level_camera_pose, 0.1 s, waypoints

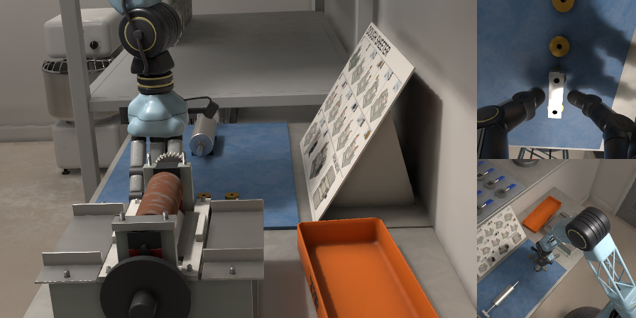R -148 461 1118, 1 100 1, -2 1 -100, 30, tips 0 -28 175, 30 120 161, 0 25 178, -30 124 157. Camera 503, -1 35 94, 100 4 0
R463615530501600501498501400030t500500500i500500500m500500500r500500500

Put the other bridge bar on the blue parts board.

R463613530500600500497501400031i500504495r500501499
